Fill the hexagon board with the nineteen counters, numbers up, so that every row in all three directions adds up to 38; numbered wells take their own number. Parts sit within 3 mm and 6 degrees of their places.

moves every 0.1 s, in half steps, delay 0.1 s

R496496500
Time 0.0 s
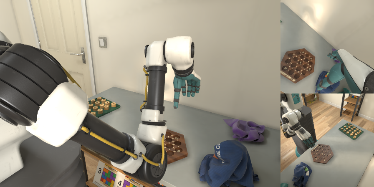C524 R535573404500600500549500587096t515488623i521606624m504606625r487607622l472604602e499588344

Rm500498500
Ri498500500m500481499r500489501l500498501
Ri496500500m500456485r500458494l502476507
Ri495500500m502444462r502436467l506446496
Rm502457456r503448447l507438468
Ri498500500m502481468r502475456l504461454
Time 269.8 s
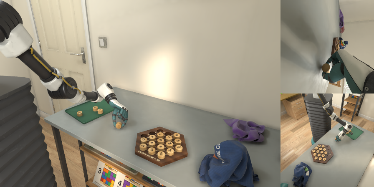C524 R468641466491571430599500487016t514524624i515565625m506545563r490543556l478542551e412575438

hold
hold
R498496498
hold
hold
R498498498
R498500498
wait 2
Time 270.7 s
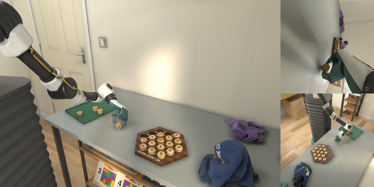C524 R468641466491571430599500487016t514524624i515565625m506545563r490543556l478542551e412575438

Rt501510498i501491498
R498498498504500498500t500503499i500497499
R498498498510500499500t500499500i500501500
R496496496516500497500t500497500i500503500
R497494494524500496500t501495500i500505500
R497490492535500495500t501491500i500511500m500499505r500499502l501498502
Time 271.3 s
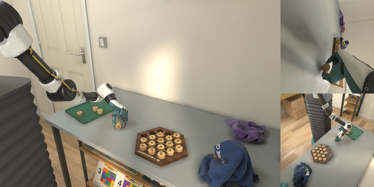C524 R468641466491576435599500487019t514522624i515568625m506545563r490543556l478542551e411578432

R497490490543500494500t501495500i500508500m500500506r500498506l500499503
R497490490549500492500m500500506r500500505l500499504
R497492488553500493500t500501500m500500506r500499503l500499503
R497492488555500493500m500499505r500500502l501498504
R497492488559502491500m500499504r500500502
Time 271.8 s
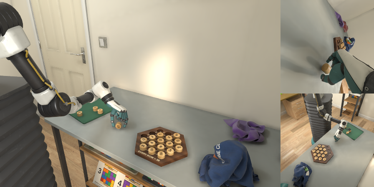C524 R468641465496595469599500487029t515516624i515577625m506544571r490541562l478540555e412585408

R495494488561500492500r500500502l501499503
R497494488561500492500m500500501r500500502
R495496488561500492500r500500502
R497496490561500492500r500500502l500500501
R495500489559500491500
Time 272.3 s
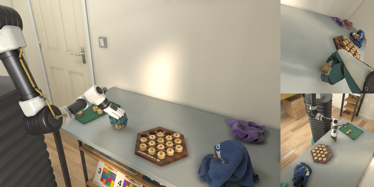C524 R468640464503598519599500487028t515517624i515577625m506543574r490541565l479539559e413583381

R497500490557500493500r500499501
R497502492553500493500
R499502494547500494500
R497502494541500494500
R496500496535500495500
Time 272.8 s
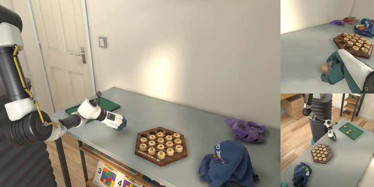C524 R468640464508581558599500486028t515517624i515577625m506543574r490540566l479539560e414578366

R496502498526500496500
R498500500
R500500500506500501500
R500496502
hold
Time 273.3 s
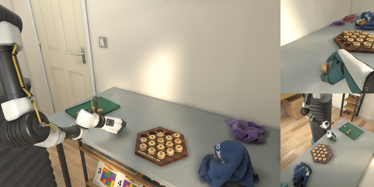C524 R467640463510571570599500486028t515517624i515577625m506543574r490540566l479539560e414577364

hold
hold
hold
R499498506
hold
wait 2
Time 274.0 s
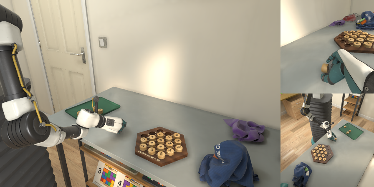C524 R467640464509571570599500486028t515517624i515577625m506543574r490540566l479539560e414577364

R498500502500498500500t500505500i500495500
R500500502500496500500
R500500502i500495500
R500498502500496500500t500504500i500494500
Rt500504500i500494500
Rt500504500i500494500
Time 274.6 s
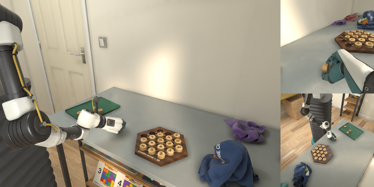C524 R467640464507571570599500489019t515523624i515570626m506543574r490540566l479539560e415577364

Rt500504500i500494500
Ri500495499
Rt501508498i501491497m500500498r500500498l500501498
R498496502t501513497i502487496m500500497r500500497l501500497
R498492502498500500500m500500497l501501497
R500486502494500499500t501514497i502487497m500500497r500500497l501501497
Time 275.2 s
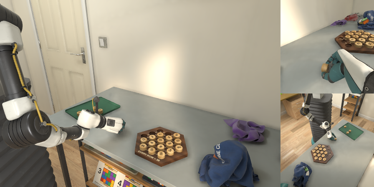C524 R467640464507571570599500489016t515524624i515566625m506544572r490540565l479539558e415577364

R502484504488500499500m500500497r500500497
R502484504482500500500m500500497l500500498
R501486506474500502500m500500497r500500497l500500498
R503486506468500503500
R503486506463500505500m500500497r500501497l500501498
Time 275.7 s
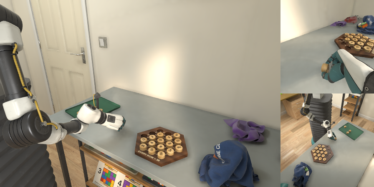C524 R468638464507580560599500489015t515524624i515566625m506544567r490540560l479540554e416577366

R503488506457500504500
R503490508453498504500m500500497r500501498l500501498
R505492509451498506500
R505492509449500505500
R505492509447500505500m500501499r500501499l500501499
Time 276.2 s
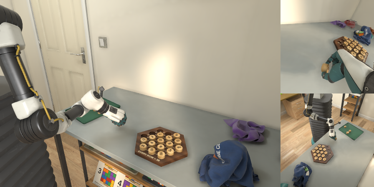C524 R469636464503596528600500490015t515524624i515566625m506544564r490541557l478541551e417582378

R505494509445500505500
R507498509445500505500
R507500509445500505500r499501499
R505502509445498505500
R503502508447498503500
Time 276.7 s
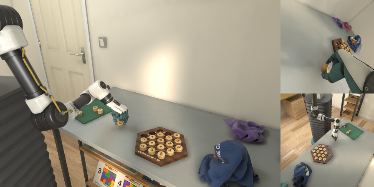C524 R471636464498599483600500491016t515524624i515566625m506545563r490542556l478542551e415584402

R503504508449498503500
R503506506453500504500
R504508504455500504500
R506510505460500502500
R504510504466498503500
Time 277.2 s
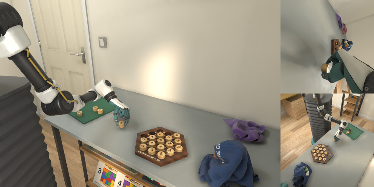C524 R472638464495584446600500491016t515524624i515566625m506545563r490542556l478542551e414581423

R502510502472498501500
R500510500478500500500
R500512500486500501500
R500510500492500501500
R498508500
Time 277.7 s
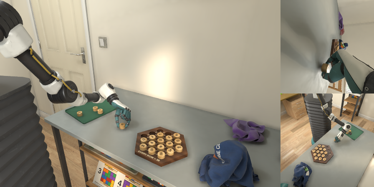C524 R473640464494572431600500492016t515524624i515566625m506545563r490542556l478542551e414577434

hold
hold
hold
Rt501507499i501494499
R498498498502500498500t500499500i500499500
R498496498t500498500i500502500
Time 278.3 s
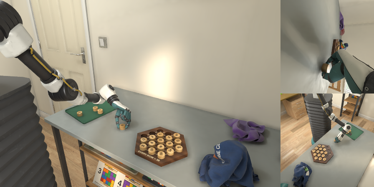C524 R473642464494571430600500492016t514524624i515567626m506545563r490542556l478542551e414576435

R498492498504500500500t500496500i500504500
R498484498510500499500t500491500i500510500m500499503r500499502l500499501
R498478496518500498500t501492500m500500506r501497503l501497503
R499476494528500497500t501496500m500500506r500498506l500498504
R499474492536500497500t501500500i500501500m500500506r500499504l501498506
